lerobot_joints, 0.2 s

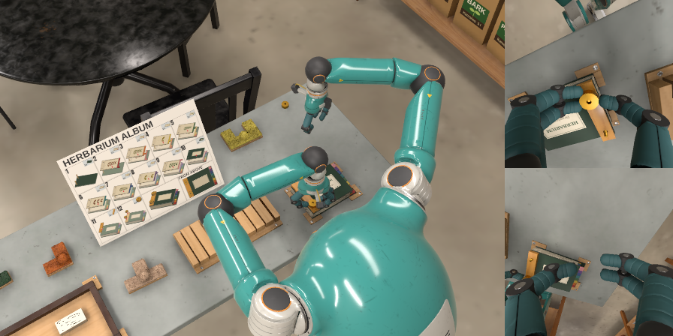R joints 90 88 -54 112 -80 96 -57, 454 -319 153, -1 -1 -100, 24 -97 0, 30, tips 0 -24 129, 12 23 130, -12 23 130. L joints 107 9 -73 98 -97 92 163, 302 -156 44, -3 -1 -100, 60 80 -3, 20, tips 0 22 129, 12 -16 131, -12 -16 131. Torso joints 411. Base. Camera -264 577 1620, 42 -37 -83, -69 -72 -3
{"right_j1.pos": 89.9, "right_j2.pos": 88.2, "right_j3.pos": -53.9, "right_j4.pos": 111.9, "right_j5.pos": -79.6, "right_j6.pos": 95.8, "right_j7.pos": -56.7, "right_grip.pos": 24, "right_thumb_x.pos": 0.0, "right_thumb_y.pos": -24.4, "right_thumb_z.pos": 129.5, "right_index_x.pos": 11.5, "right_index_y.pos": 22.6, "right_index_z.pos": 130.1, "right_middle_x.pos": -11.5, "right_middle_y.pos": 22.6, "right_middle_z.pos": 130.3, "left_j1.pos": 107.0, "left_j2.pos": 9.3, "left_j3.pos": -73.2, "left_j4.pos": 97.5, "left_j5.pos": -96.9, "left_j6.pos": 91.7, "left_j7.pos": 163.2, "left_grip.pos": 16, "left_thumb_x.pos": 0.0, "left_thumb_y.pos": 21.5, "left_thumb_z.pos": 129.1, "left_index_x.pos": 11.5, "left_index_y.pos": -15.8, "left_index_z.pos": 130.8, "left_middle_x.pos": -11.5, "left_middle_y.pos": -16.2, "left_middle_z.pos": 130.9, "t1.pos": 410.9, "forward.pos": 0.0, "left.pos": 0.0, "turn_left.pos": 0.0}

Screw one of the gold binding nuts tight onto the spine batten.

{"right_j1.pos": 90.0, "right_j2.pos": 88.1, "right_j3.pos": -53.9, "right_j4.pos": 111.9, "right_j5.pos": -79.6, "right_j6.pos": 95.8, "right_j7.pos": -56.6, "right_grip.pos": 24, "right_thumb_x.pos": 0.0, "right_thumb_y.pos": -23.9, "right_thumb_z.pos": 128.6, "right_index_x.pos": 11.5, "right_index_y.pos": 22.0, "right_index_z.pos": 130.0, "right_middle_x.pos": -11.5, "right_middle_y.pos": 21.9, "right_middle_z.pos": 130.2, "left_j1.pos": 106.9, "left_j2.pos": 9.4, "left_j3.pos": -73.1, "left_j4.pos": 97.7, "left_j5.pos": -97.1, "left_j6.pos": 91.7, "left_j7.pos": 165.5, "left_grip.pos": 13, "left_thumb_x.pos": 0.0, "left_thumb_y.pos": 22.1, "left_thumb_z.pos": 129.1, "left_index_x.pos": 11.5, "left_index_y.pos": -10.8, "left_index_z.pos": 130.8, "left_middle_x.pos": -11.5, "left_middle_y.pos": -13.7, "left_middle_z.pos": 130.4, "t1.pos": 410.9, "forward.pos": 0.0, "left.pos": 0.0, "turn_left.pos": 0.0}
